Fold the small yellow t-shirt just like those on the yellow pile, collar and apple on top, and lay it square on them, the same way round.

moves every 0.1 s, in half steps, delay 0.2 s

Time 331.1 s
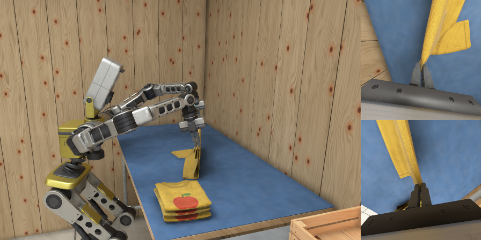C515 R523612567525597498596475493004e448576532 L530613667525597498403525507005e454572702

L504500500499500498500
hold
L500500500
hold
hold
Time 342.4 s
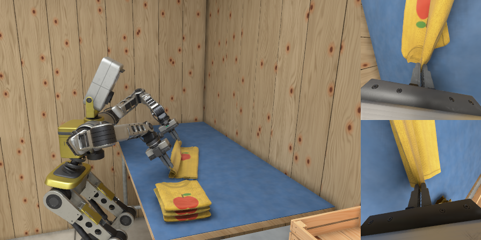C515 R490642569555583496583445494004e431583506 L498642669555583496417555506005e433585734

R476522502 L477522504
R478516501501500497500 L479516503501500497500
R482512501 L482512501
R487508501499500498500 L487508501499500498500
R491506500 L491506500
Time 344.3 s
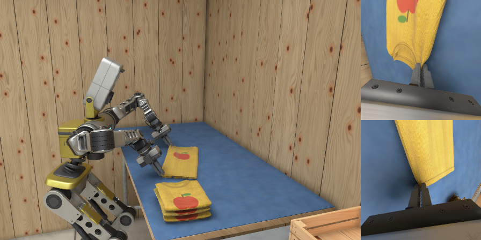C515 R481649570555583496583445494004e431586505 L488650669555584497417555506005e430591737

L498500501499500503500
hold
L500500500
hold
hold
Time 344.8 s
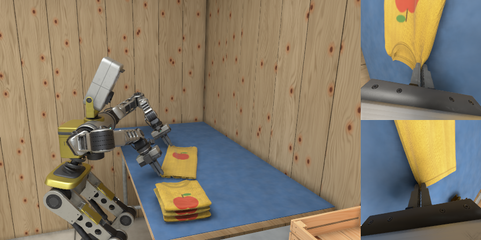C515 R480650570553585497585447494004e431586505 L487650669553585496415553506005e430591737

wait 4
R499498498500500500517 L500498500500500500517
R499496498500500500519 L500496500500500500519
R500492500499500503500 L500492500501500502500
R498490501500500504503 L497490499500500504500
R497488499500502509500 L496488500499498507500
R496482497502502512504e492484502 L496484500500496512507
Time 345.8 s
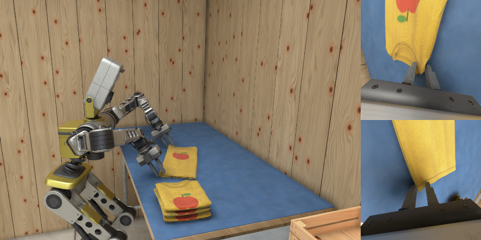C515 R480648570551586497585448494026e430585505 L487648669551586496415552506024e430590737

R497478499503504514500 L496478500499494514500
R497474502504506516504 L497474499497492515504
R497474502506508515500 L497474499495490516500
R497474504507510512504 L499474498495488516504
R499476507506514510500 L504474495494486515500
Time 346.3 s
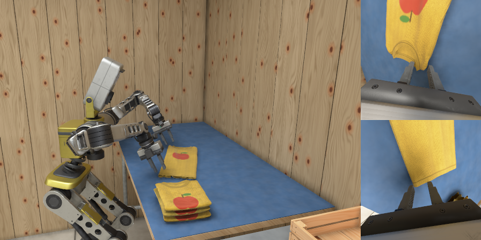C515 R479642570540592498591460488034e429581505 L486642669540591497409540499035e431586735

R501478513507518508504 L513476490493482513504
R501478522508522507500 L522478486493478513500e524470473
R501476527510524506504 L528478480493474513504
R502476533510528506500 L533478472492470511500
R504480537510532506503 L537480468492468511503
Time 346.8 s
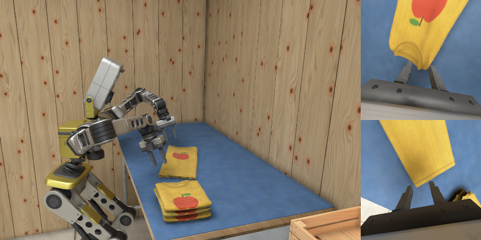C515 R479636574533595498590468469046e432578510 L490636666529596498406528481047e436580729

R506480543511534503500 L541480463492466511500
R505482545511536503503 L542482460491464509503
R505484545511536503500e519474542 L539484460491464509500
R505486545511536503500 L539486460493464508500
R505490545511534503500 L537488459495464507500
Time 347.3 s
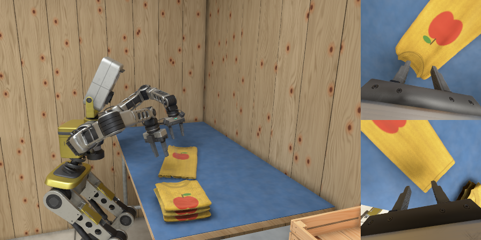C515 R480631586528596498576476440052e438572520 L500631656519598499415516450053e447575715

R506492543511534503503 L532494459495466507503
R505496541510532501500 L526498460495468507500
R504498539508530502500 L522500462495470507500
R504502537508530502500 L521500463497470506500
R504502537508530502500 L518500462497470506500
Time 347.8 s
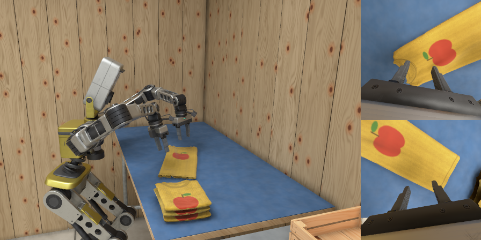C515 R481629597525597498555484418055e443568530 L508629646512599499434507426056e455573701

R505502538508528502500 L518502462498470505500e516496450
R505502541508528502503 L518504462498470505503
R505506538508530502500 L519504460498470505500
R505506538507530501500 L519506460498472505500
R505508538507530501500 L517508461498472505500
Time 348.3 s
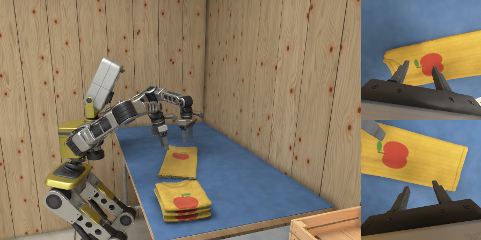C515 R483630607523597499530492405058e447567540 L513630635506600500457503410059e460573688

R505508541507528501500 L517508461498470505500
R505510538505528502500e507496542 L517510461500472504500
R504512537505526502500e506496540 L515512462499474503500
R504510532505522502500 L514512467499478503500
R504510528504518500500 L510510474499482503500
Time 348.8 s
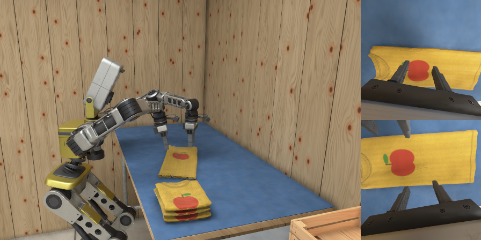C515 R484632617521598498504497400058e449566551 L517632625501600500481500402059e464577674

R504508519504514500500 L507508480501486502500
R502506512503510501500 L506506485500490500500
R501502506
hold
hold
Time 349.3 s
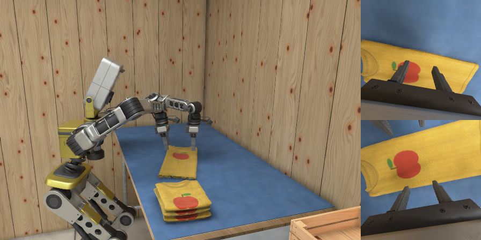C515 R485634622520598499493500400058e450567556 L519634620500600500493500400059e465580667

hold
R500504500 L500504500
R500508500 L500508500
R499514498 L501514502
R497518499 L503518501
R498522501 L503524501500498500500
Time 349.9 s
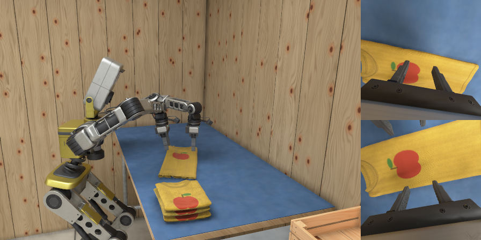C515 R485635622520598499493500400058e451567556 L519635620500600500493500400059e465580667

R498528501 L503528501
R498530501500498500500 L503530501
R498530501 L503532501
R498530501 L500532500
R498530501 L500530500
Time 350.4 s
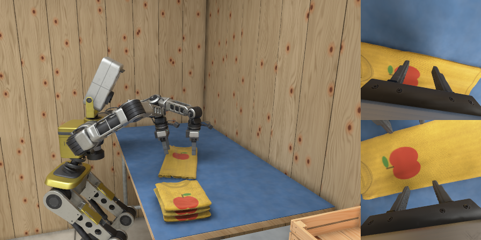C515 R484642622521598499494500400058e452570556 L520642620500600500493500400059e466584668

R500526500 L500526500
R499524498 L500524500
R500520500 L500520500
R500518500 L500518500
R502512499 L500512500
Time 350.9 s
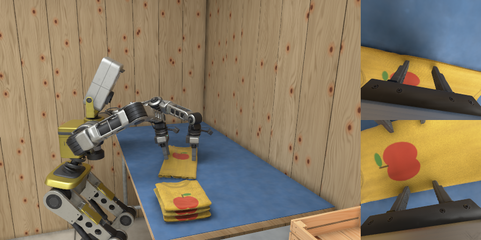C515 R484649622520598499494500400058e454573557 L520650620500600500494500400059e467587669

R500508500 L500508500
R500504500
L500504500
hold
hold
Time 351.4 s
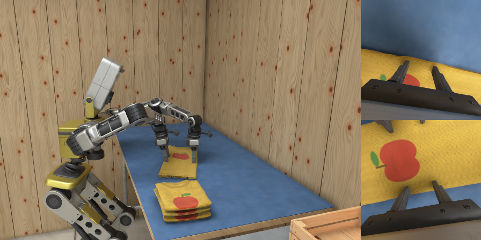C515 R484651622521598499494500400058e454574557 L520652620500600500493500400059e468588669

R500502500500500500495 L500504500500500500495
hold
R500504500
hold
R500502500500500500497 L500504500500500500496
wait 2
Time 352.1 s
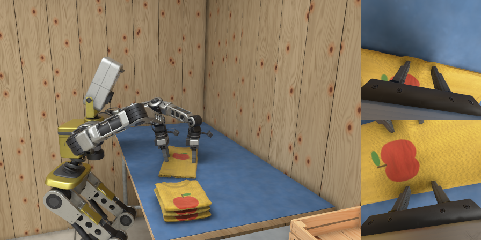C515 R484651622521598499494500400051e454574557 L520652620500600500494500400050e468588669

hold
R500504500500500500495 L500504500501500502496
hold
hold
hold
R500502500500500500496 L500504500500500500496
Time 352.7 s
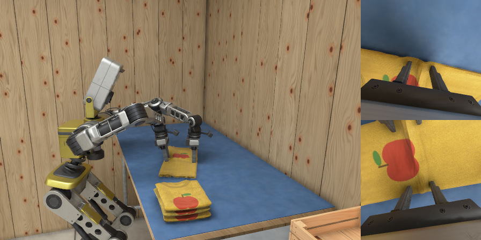C515 R484651622521598499493500400046e454573557 L520652620500600500494500400046e468588668

hold
hold
hold
R500504500500500500496 L500504500500500500496
hold
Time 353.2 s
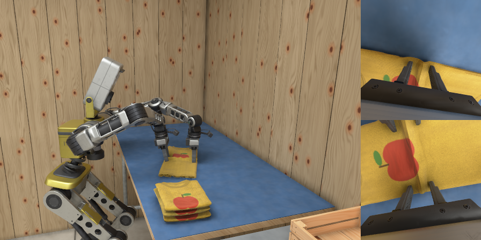C515 R484651622521598499493500400042e454573557 L520652620500600500494500400043e468588669

hold
hold
R500502500501498502496 L500504500500500500495
hold
R500504500500500500500
hold
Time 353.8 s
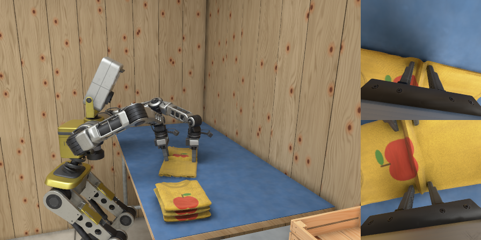C515 R484651622521598499494500400034e454574557 L520652620501600500494500400034e467588669

R500502500500500500496 L500504500501500502496
hold
hold
hold
R501504502500500500495 L500504500500500500496
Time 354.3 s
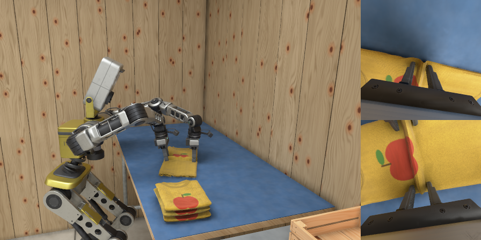C515 R484651622521598499494500400031e454573557 L520652620500600500494500400030e468588668

hold
hold
hold
R500504500500500500496 L500504500500500500496
hold
hold
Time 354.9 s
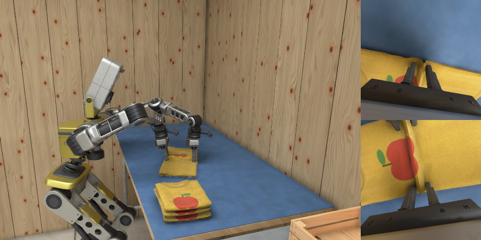C515 R484651622521598499493500400026e454573557 L520652620500600500494500400027e468588668

hold
R500504500501500502496 L500504500500500500495
hold
hold
hold
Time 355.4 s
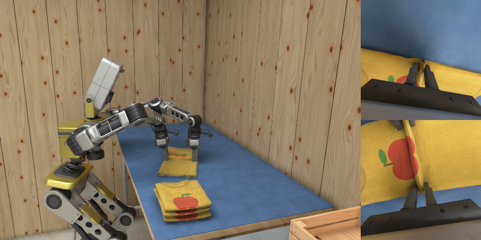C515 R484651622521598499493501400018e454574557 L520652620501600500494500400018e467588669

R500504500498500501495 L500504500499500503496
hold
L499504498500500500500
hold
R500504500500498500493 L500504500500500500493
R500504500500498500493 L500504500500500500493
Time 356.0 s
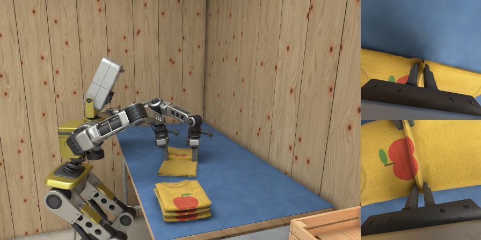C515 R484651622521598499493500400014e455574558 L520652620500600500494500400015e468588669

R500504500500500500500
hold
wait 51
R500500500 L500502500
R500488500e498482501 L500490500e500484496
R500472500e498466501 L500472500e500468496
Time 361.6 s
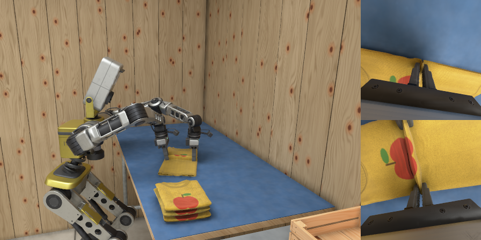C515 R484651622521598499494500400008e454573557 L520652620500600500494500400009e467587669

R500456500e498456501 L500454500500500500500e499458498
R500452500e499456498 L500452500e499458498
R500454500e499458498 L500456500e499458498
R500460500e500460500 L500462500e500460500
R500460500e500460500 L500460500e500460500
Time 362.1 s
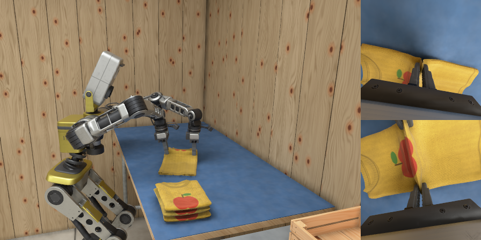C515 R484641622521598499494500400007e454563557 L520641620500600500494500400008e467577668

R500462500e500462500 L500460500e500462500
R500464500e502464499 L500464500e500464500
R500462500e502462499 L500464500e500462500
R500464500e501460502 L500464500e502462499
R500474500e504464503 L500472500e502466499
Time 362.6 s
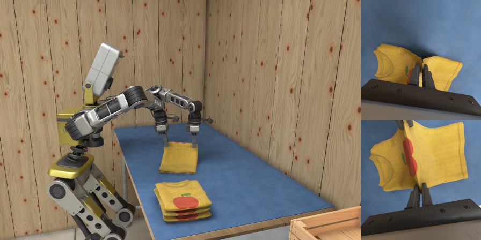C515 R484630622521598499494500400007e454553557 L520631620500600500494500400008e467567668

R500488500e504480503 Le502482499
hold
hold
hold
hold
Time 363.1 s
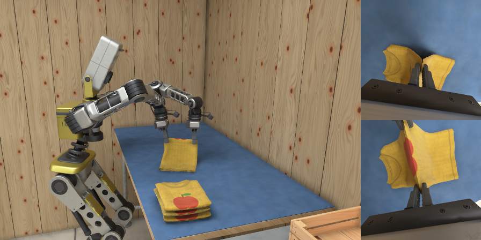C515 R484627622521598499494500400007e454548558 L520628620500600500494500400008e468563668

hold
hold
R500496500 L500494500
R500490500 L500490500
R500484500 L501486502
R500482500 L501482502
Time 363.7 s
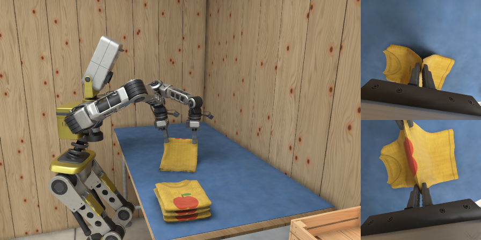C515 R484626622521598499494500400007e454548558 L520626620500600500494500400008e467562668

R500478500 L500476500
R500472500 L497472499
R498468501 L498468501
R498464501 L499466503
R498462501500498500500 L499462503500498500500
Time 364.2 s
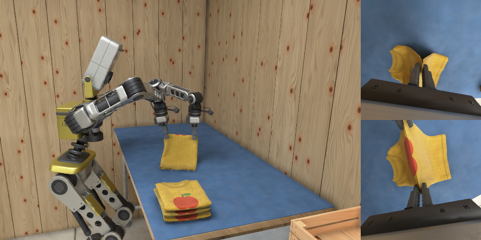C515 R484619622521598499494500400007e453545557 L520620620500600500494500400008e466559668

R498460501 L498460501
R498460501 L497460502
R497462502500498500500 L496462505500498500500
R497464502 L497462506
R497464502500498500500 L497464506
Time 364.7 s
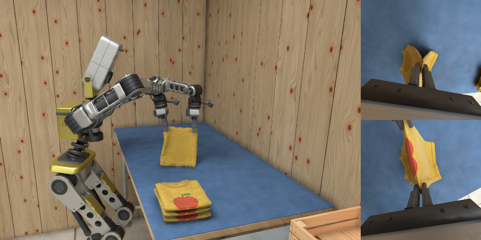C515 R483609623521598499495500400007e450542556 L519610621500600500495500400008e465555668

R497466502500498500500 L497466504500498500500
R495470503500498500500 L496470505501496502500
R494472506500496500500 L493472508501496502500
R491472509500494500500 L490472515500494500500
R487472514502492499500 L487472526502492499500
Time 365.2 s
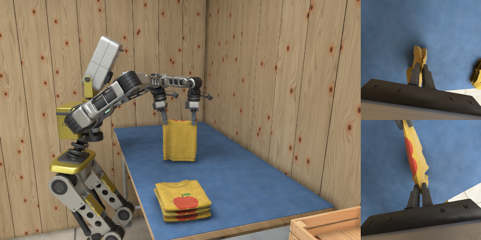C515 R482600623521598500497500400007e448539555 L518601623500600500498500400008e463551669

R483474519503490501500 L484474532503490501500
R479474523504488500500 L479474540504488500500
R474474528504486500500 L475474546505486502500
R472476532504484500500 L471476551505484502500
R473478534505484502500 L470478553505484502500e475470546
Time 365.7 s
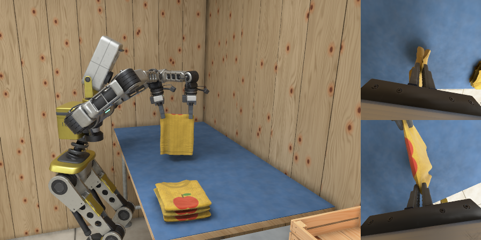C515 R477593629521598505507503400007e447537557 L513594632500600503507503400008e460545678

R471480534507484501500 L468480557507484501500
R469480535507482501500 L466480558507482501500
R470484537505482502500 L468482557505482502500
R474486535505484502500 L469486554505484502500
R475488533505484502500 L468490553506484503500
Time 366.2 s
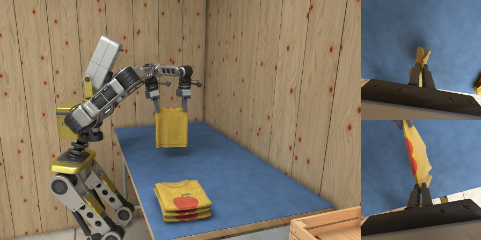C515 R470588638519597513523508403007e446536560 L505588647498600508523508403008e453539691

R475490533505484502500 L468490550506486503500
R476492534505486502500 L469490552504486503500
R476490534505486502500 L470490553504484503500
R474492535504484503500 L468490553505484502500
R474492535504484503500 L467492551505486502500
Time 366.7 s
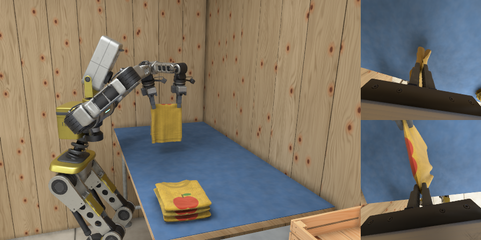C515 R463585647515597520536513407007e446536565 L497586661495599512536513408008e446537702

R474494535505484502500 L466494554504486503500
R475492537505484502500 L466494554504484503500e465496536
R477494536504486503500 L467494551505484504500
R479496532504488503500 L469494547505486504500
R480498530504488503500 L475498541504488503500
